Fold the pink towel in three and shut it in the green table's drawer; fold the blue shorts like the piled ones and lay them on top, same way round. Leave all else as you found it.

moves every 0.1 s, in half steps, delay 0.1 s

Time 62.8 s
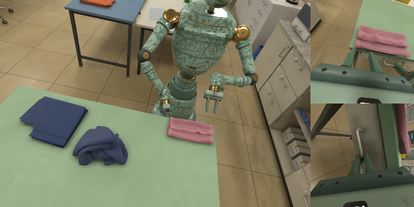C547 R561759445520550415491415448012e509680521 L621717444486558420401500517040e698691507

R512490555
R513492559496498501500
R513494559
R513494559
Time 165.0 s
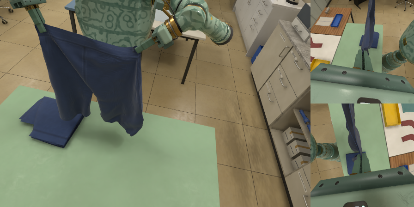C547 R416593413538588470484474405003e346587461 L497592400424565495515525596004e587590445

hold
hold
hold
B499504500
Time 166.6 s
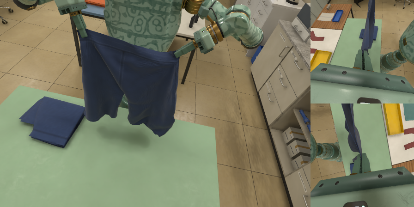C547 R454593413538588470484474405003e384587461 L534592400424565495516525595004e624590445

B492544500
B493541499
B494538499
B494534500
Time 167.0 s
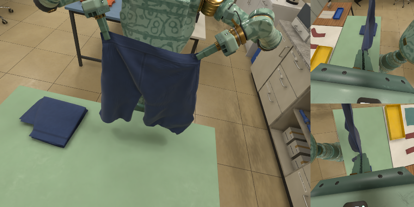C547 R473593414537588470484474405003e403587462 L554592400424564495516525595004e643590445

B495529500
B496524500
B497518500
B498511500
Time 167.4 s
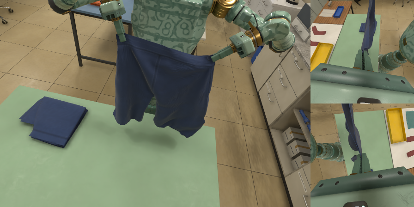C547 R487593414537588470484474405003e416587462 L567592400424564495516525595004e657590445

hold
hold
hold
hold
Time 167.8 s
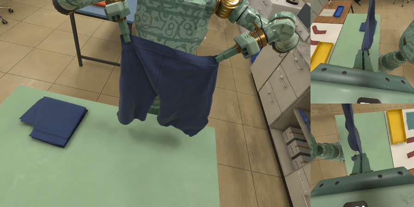C547 R489593414537588470484474405003e419587462 L570592400424564495516525595004e659590445

hold
hold
hold
R494500479496500501500 L494498481496500501500
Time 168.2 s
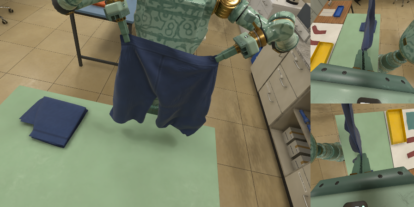C547 R489593414537588470484474405003e419587462 L570592400424565495516525595004e659590445

R489500457492500502500 L492498459492500500500
R490500447492500502500 L491500448492500500500
R490498447490500503500 L493500448492498500500
R491498448490500503500 L494500452490498501500
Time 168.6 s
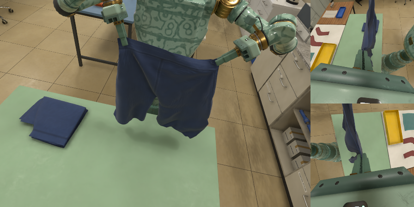C547 R487593406536587467484471406003e421588459 L568592393423564493516529594004e656592441

R490498451490500501500 L493498454490498501500
R490498451490500501500e524520482 L492498452490500501500
R489498449490502503500 L492498450490500501500
R490500447490502503500 L491500448490498501500
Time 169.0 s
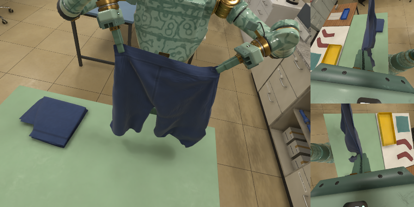C547 R485593395535585461485464408003e426591456 L567592382423563489515536592004e650593436

R491498448490500503500 L492500450490498501500
R490498451490500503500 L492498452490498501500
R490498451488500503500 L493498454490498501500
R489498449488500501500 L492498452490498501500
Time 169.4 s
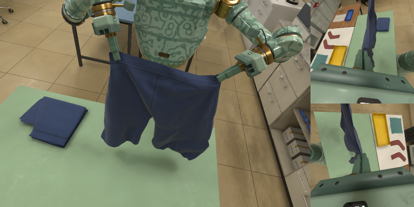C547 R483593383533583456485458410003e431593452 L565592371422561484514542590004e644594431

R489498449490502501500 L492498450489498499500
R491498448490502503500e530508481 L492498452489500499500
R491498448490500503500 L492500452490500501500
R492498450490500503500 L494498452490498501500
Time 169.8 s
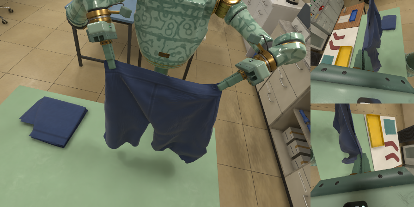C547 R481593371532580450486452413003e437594448 L563592360423560479514548586004e637594426

R491496448488500501500 L494498452492498500500
R489496449488500501500 L492498452492498500500
R489496449490502503500 L492498452490498501500
R490496451490502503500 L492498452490498501500
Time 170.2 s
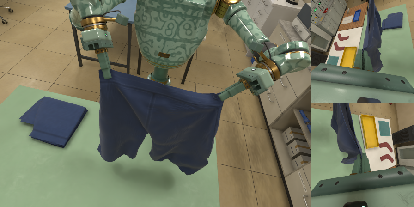C547 R479593360531577445487446417003e443594444 L561592349422558476514554583004e629593422

R492496450488500503500 L494496452490498501500
R491496448488500501500 L492498450490498501500
R489496449490502501500 L492498450490498501500
R489496449490502503500 L492498452490498501500
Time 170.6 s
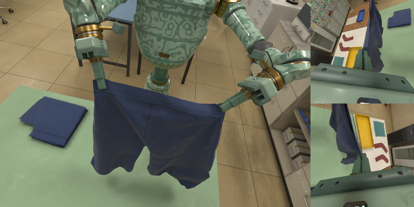C547 R477593348530574440488441420003e448591441 L559592338422555471513559580004e621590418

R489494449488500503500 L494496452490498501500
R491494448488500501500 L494496452490498501500
R490494453490502501500 L493496456490498501500
R493494471492502502500 L496498472
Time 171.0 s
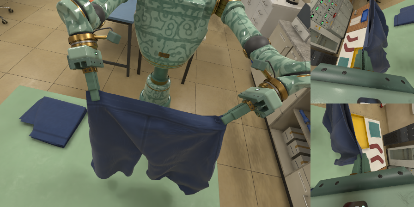C547 R474593337528571435488436424003e454585438 L558592327421552467512565575004e610583414

L499496490496500499500
hold
hold
L502498501500498500500
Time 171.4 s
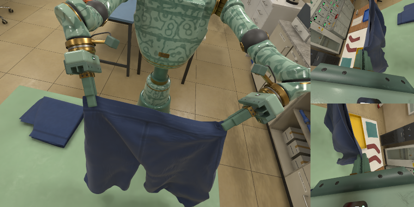C547 R474593333527569433488433426003e456583436 L557592323421551466512567573004e605578413

hold
hold
R499496502
hold
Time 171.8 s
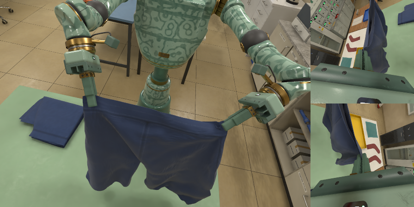C547 R474593333527569433488433427003e456583437 L557592323422551465511567573004e606578413

hold
hold
hold
hold
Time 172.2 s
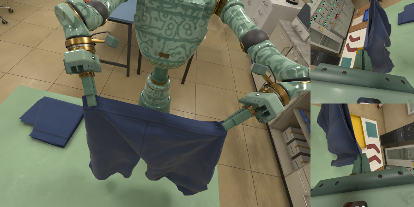C547 R473593333527569433488433427003e456583437 L557592323422551465511567573004e606578413

hold
hold
hold
hold
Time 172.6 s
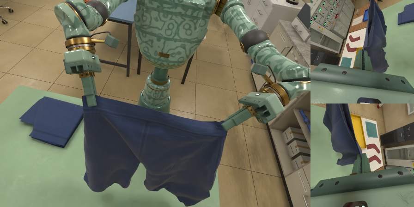C547 R473593333527569433488433427003e456582437 L557592323422551465511567573004e606578413

hold
hold
hold
hold
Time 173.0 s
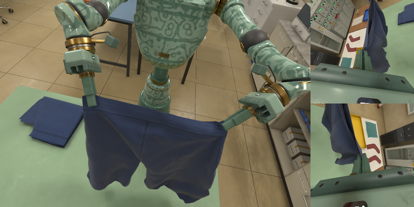C547 R473593333527569433488433427003e456583437 L557592323422551465511567573004e606578413

hold
hold
hold
hold
